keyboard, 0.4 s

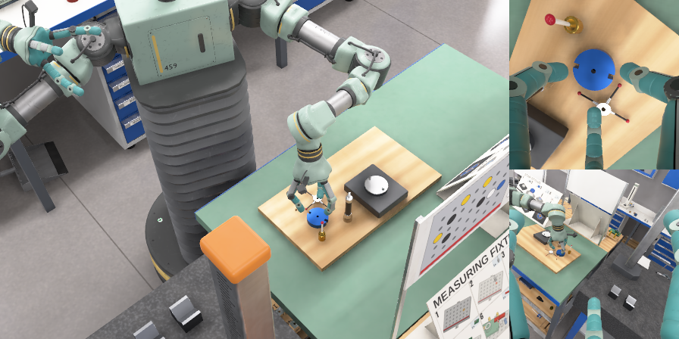R -455 887 1086, 92 7 -38, -39 17 -91, 142, tips 0 -82 147, 71 41 147, -71 41 147. L 65 1301 965, 8 96 -25, -98 2 -21, 61, tips 0 39 147, 33 -19 146, -34 -19 147. Base. Camera 1370, -5 77 64, 100 7 0

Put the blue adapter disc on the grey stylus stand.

L> d3 f14 s8 i10 q1 j3
